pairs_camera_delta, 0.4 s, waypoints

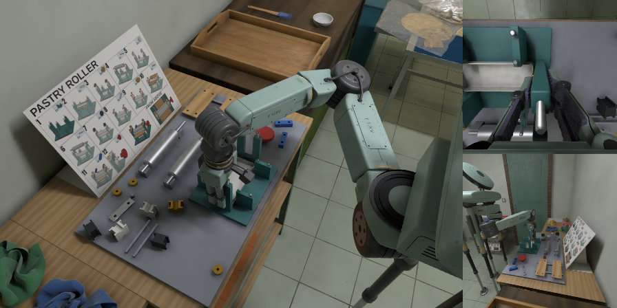R -28 104 902, 0 63 77, -47 69 -56, 23. Camera 845, 0 -63 -77

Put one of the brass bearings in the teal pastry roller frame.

position x=+0 y=+1 z=+1 rotation rx=+0.0 ry=+0.0 rz=+0.0 grip=+15
